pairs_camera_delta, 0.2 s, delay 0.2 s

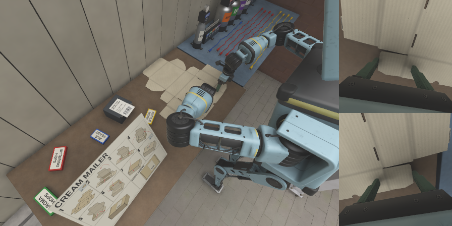R 342 -182 1115, -7 52 85, 62 -65 45, 88. L 165 6 985, -7 52 85, 61 -65 44, 88. Base. Camera 858, 7 -51 -86

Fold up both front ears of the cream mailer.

R: position x=-11 y=-3 z=-43 rotation rx=-0.6 ry=-0.4 rz=+0.0 grip=-18 | L: position x=+18 y=-36 z=-22 rotation rx=+0.4 ry=+0.4 rz=+0.2 grip=-18 | base forward=+0 left=+0 turn_left=+0.0
